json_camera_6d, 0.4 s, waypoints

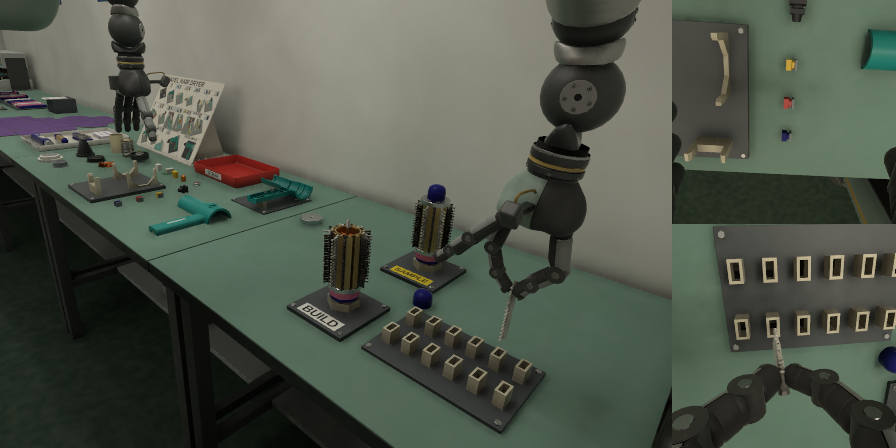R 224 74 553, -12 89 44, -74 -37 56, 0, tips 0 -10 145, 23 94 137, 0 7 146, -23 90 139. L -497 -237 1110, -4 93 38, 71 29 -64, 126, tips 0 76 145, 23 -74 147, 0 -74 147, -23 -74 147. Base. Camera 404, 4 -93 -38
{"right": {"position": [0.224, 0.074, 0.553], "rotation": [-0.658, 0.260, -0.707, -0.744, -0.372, 0.555], "gripper": 0.000, "thumb": [0.000, -0.010, 0.145], "index": [0.023, 0.094, 0.137], "middle": [0.000, 0.007, 0.146], "ring": [-0.023, 0.090, 0.139]}, "left": {"position": [-0.497, -0.237, 1.110], "rotation": [0.704, -0.239, 0.669, 0.709, 0.293, -0.641], "gripper": 0.126, "thumb": [0.000, 0.076, 0.145], "index": [0.023, -0.074, 0.147], "middle": [0.000, -0.074, 0.147], "ring": [-0.023, -0.074, 0.147]}, "base": [0.000, 0.000, 0.000]}

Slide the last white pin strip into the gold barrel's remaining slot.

{"right": {"position": [0.192, -0.016, 0.539], "rotation": [-0.305, 0.347, -0.887, -0.942, -0.246, 0.228], "gripper": 0.001, "thumb": [0.000, -0.004, 0.142], "index": [0.023, 0.087, 0.141], "middle": [0.000, -0.004, 0.142], "ring": [-0.023, 0.089, 0.140]}, "left": {"position": [-0.498, -0.237, 1.110], "rotation": [0.704, -0.240, 0.669, 0.709, 0.293, -0.641], "gripper": 0.126, "thumb": [0.000, 0.076, 0.145], "index": [0.023, -0.074, 0.147], "middle": [0.000, -0.074, 0.147], "ring": [-0.023, -0.074, 0.147]}, "base": [0.000, 0.000, 0.000]}
